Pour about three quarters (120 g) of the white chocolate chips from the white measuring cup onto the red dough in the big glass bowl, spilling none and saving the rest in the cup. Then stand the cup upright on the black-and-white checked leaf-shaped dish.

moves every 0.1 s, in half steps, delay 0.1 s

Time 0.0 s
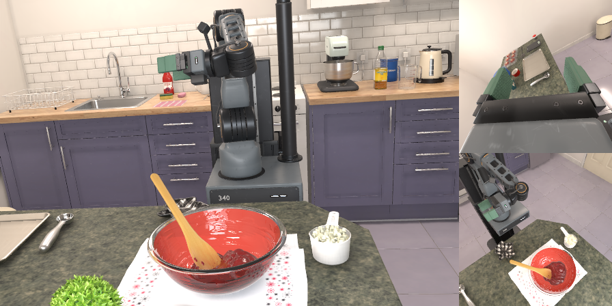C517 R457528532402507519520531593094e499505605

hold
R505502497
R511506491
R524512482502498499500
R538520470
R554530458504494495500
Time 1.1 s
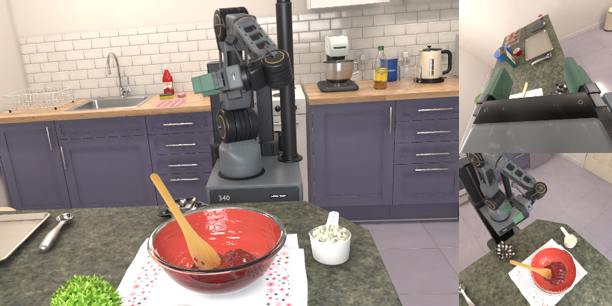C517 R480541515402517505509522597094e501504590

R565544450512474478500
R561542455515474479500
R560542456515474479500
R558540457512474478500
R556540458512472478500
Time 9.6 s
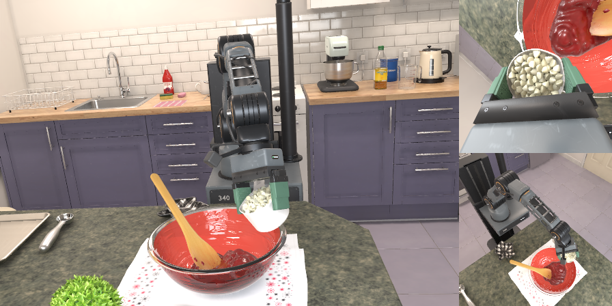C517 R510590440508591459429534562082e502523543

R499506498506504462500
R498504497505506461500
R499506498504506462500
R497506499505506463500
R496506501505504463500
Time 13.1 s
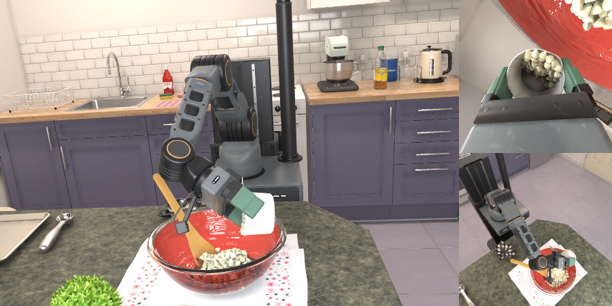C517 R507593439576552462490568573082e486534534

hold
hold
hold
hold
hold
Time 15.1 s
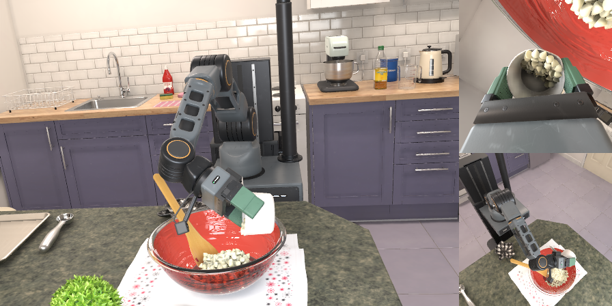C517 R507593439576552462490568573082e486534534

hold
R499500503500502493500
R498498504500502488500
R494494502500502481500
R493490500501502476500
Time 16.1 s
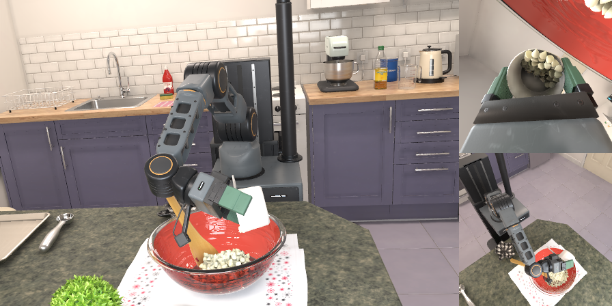C517 R504590439587530461510567573082e481537532

R500500500500500500500
R506506501501500516500
R510512501499500532500
R513514501499498539500
R510514501500498536500
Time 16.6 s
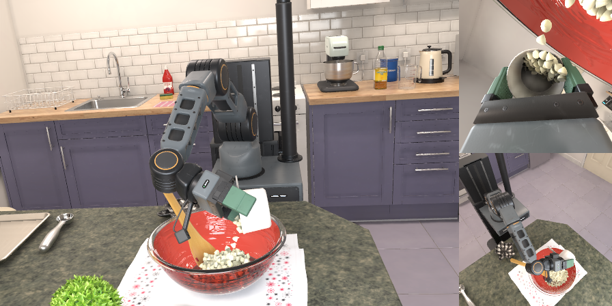C517 R506591439583540461501568573082e483536533

R507508500498498523500
hold
R500500500501500502500
hold
hold
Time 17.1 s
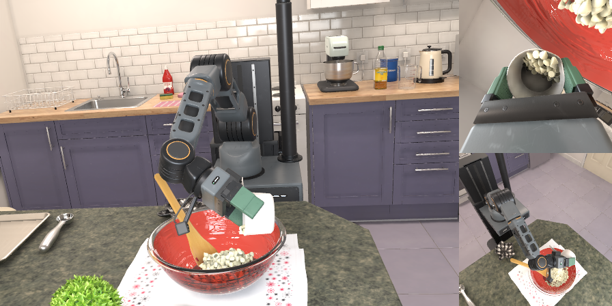C517 R507593439577551461491568573082e485533534

hold
hold
hold
hold
hold
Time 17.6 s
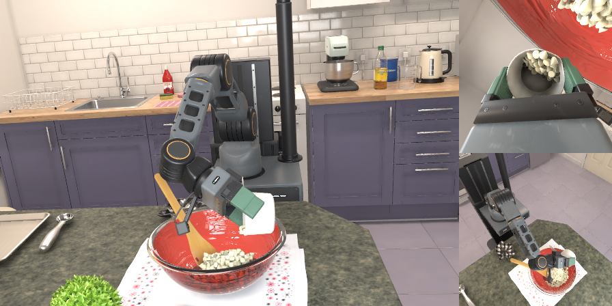C517 R507593439577551461491568573082e486533534

hold
hold
hold
hold
hold
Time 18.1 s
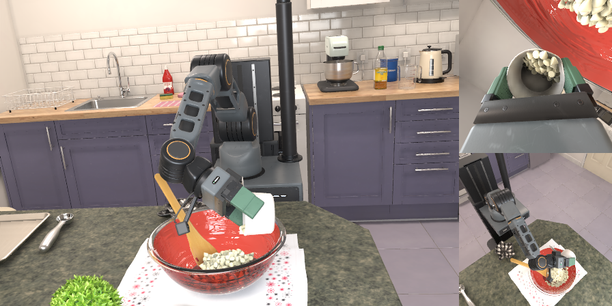C517 R507593439577551461491568573082e485533534

hold
hold
hold
hold
hold
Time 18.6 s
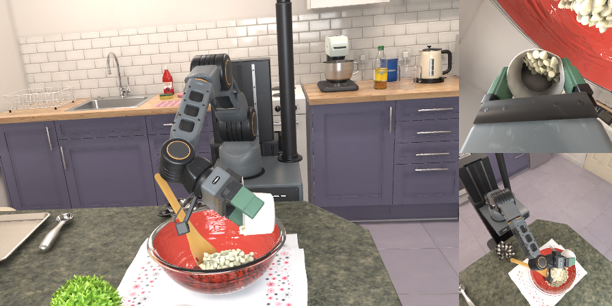C517 R507593439577551461491568573082e485533534

hold
hold
hold
hold
hold
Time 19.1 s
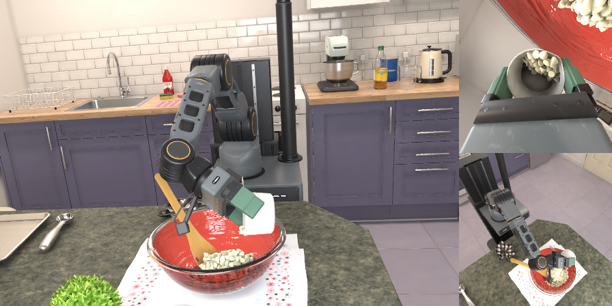C517 R507593439577551461491568573082e485533534

hold
hold
hold
hold
hold
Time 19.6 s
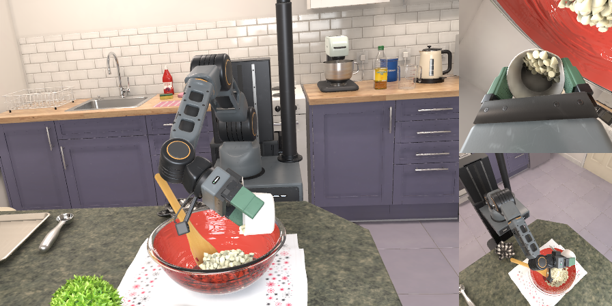C517 R507593439577551461491568573082e485533534

hold
hold
hold
hold
hold
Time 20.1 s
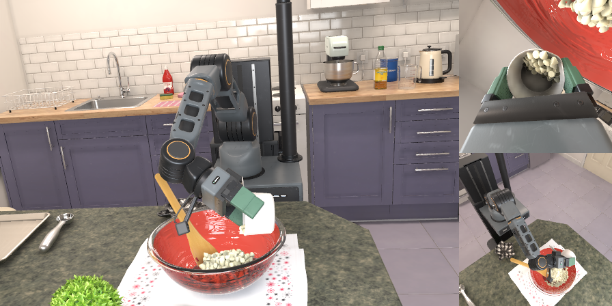C517 R507593439577551461491568573082e485533534

hold
hold
hold
hold
hold
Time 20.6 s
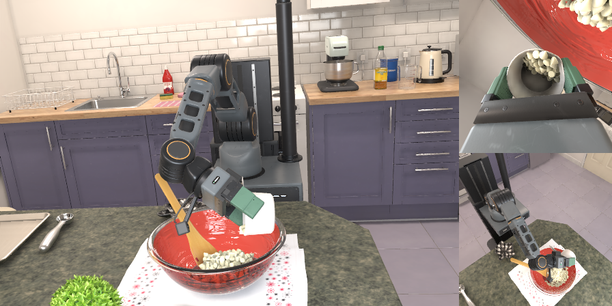C517 R507593439577551461491568573082e485533534

hold
hold
hold
hold
hold
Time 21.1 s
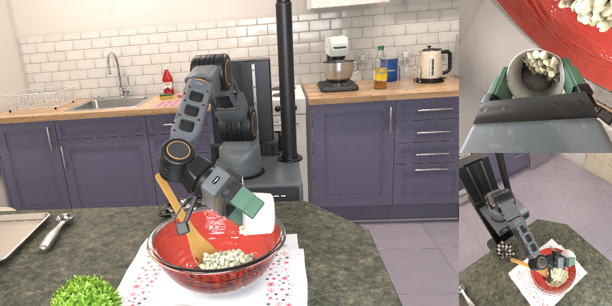C517 R507593439577551461491568573082e485533534

hold
hold
hold
hold
hold
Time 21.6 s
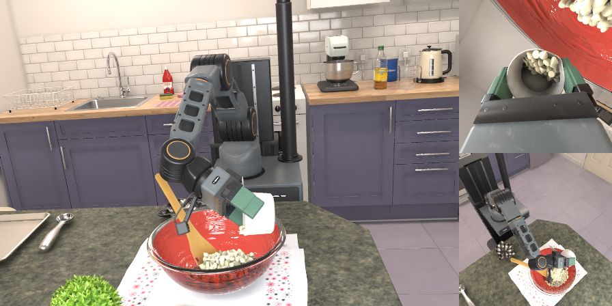C517 R507593439577551461491568573082e485533534

hold
hold
hold
hold
hold
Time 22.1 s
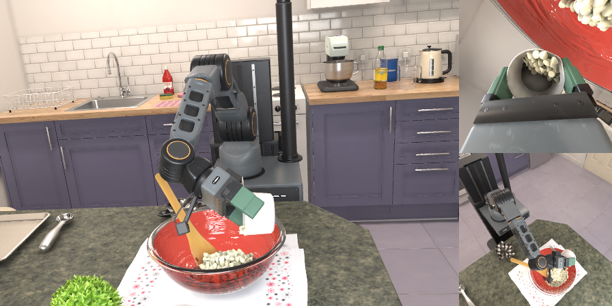C517 R507593439577551461491568573082e485533534

hold
hold
hold
hold
hold
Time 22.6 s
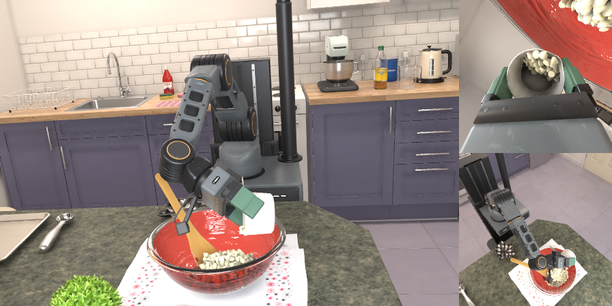C517 R507593439577551461491568573082e485533534

hold
hold
hold
hold
hold
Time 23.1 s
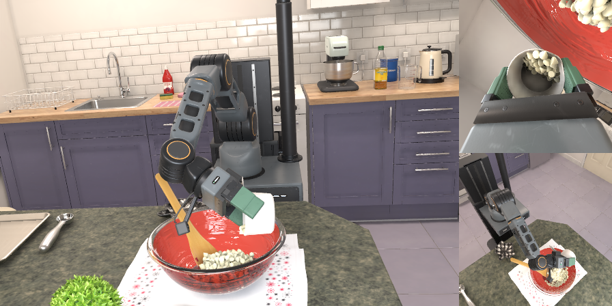C517 R507593439577551461491568573082e485533534

R500500500499498503500
R500502500498498508500
R503506501499498517500
R507506503499496524500
R508502502498496530500
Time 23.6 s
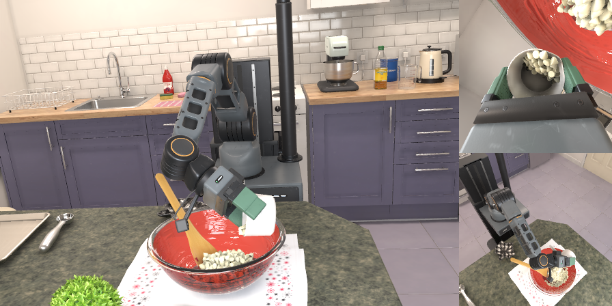C517 R507594439572558462484567572082e486533535

R508498502497496535500
R508494502498496537500
R507492503497494540500
R507492503497494540500
R504492502496494538500
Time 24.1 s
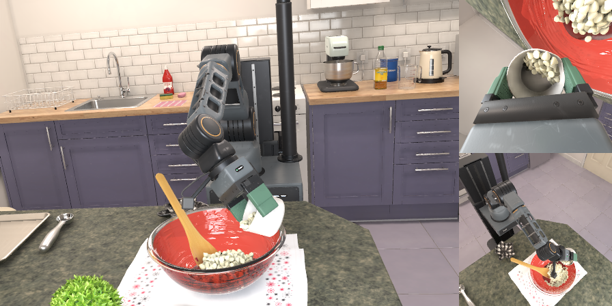C517 R509593440551578463459560569082e492528538

R504492502496496538500
R502488503496496538500
R498478516496496534500
R491464530498498525500
R478454557500506519500
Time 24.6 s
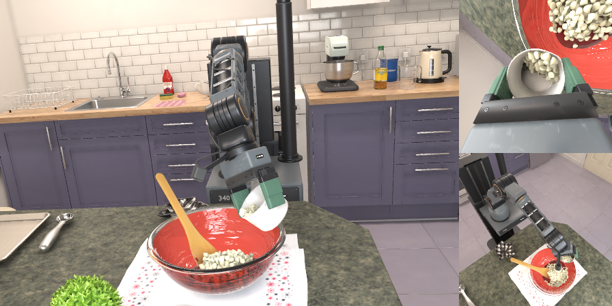C517 R510589442525589461439545565082e498523542

R465454582504514517500
R459464598506522517500
R458478601509526521500
R460490596508528523500
R461498590509530525500
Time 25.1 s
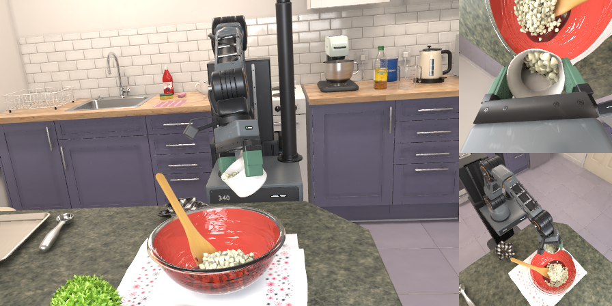C517 R500580464502593462444532576082e499511562

R462502584509532525500
R463506582509532525500
R464508581508530523500
R466512580509530525500
R467516581509532525500
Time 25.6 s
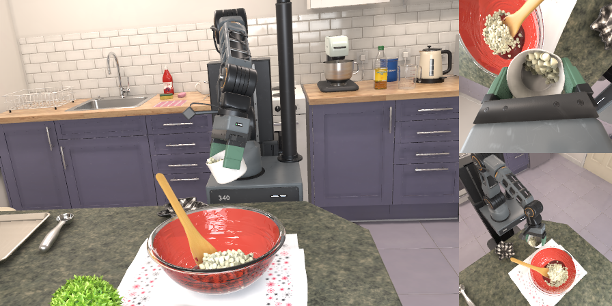C517 R490581486472592471462517591082e500506579

R466520584509532525500
R464526588511530524500
R462532592511530524500
R463540593507528522500
R465548592508526519500
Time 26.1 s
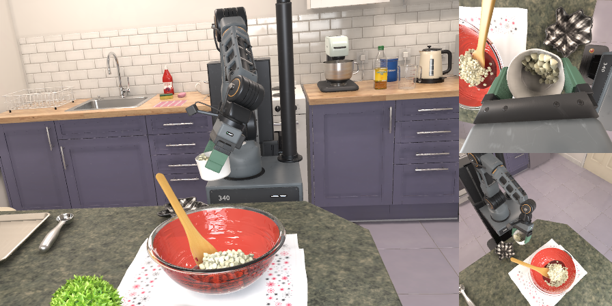C517 R480588509447584489486504599082e500504587

R470550582506518513500
R477546563503510508500
R485534543502506503500
R492522524
R498512511
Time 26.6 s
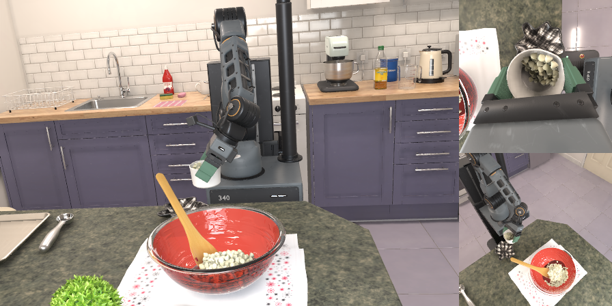C517 R474599526439579498498501600082e500504591

hold
hold
hold
hold
hold
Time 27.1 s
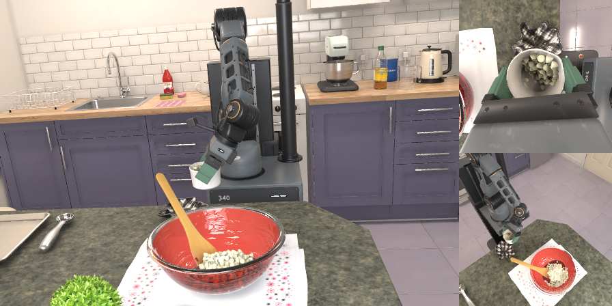C517 R473600527439579499498500600082e500504591

hold
hold
hold
hold
hold
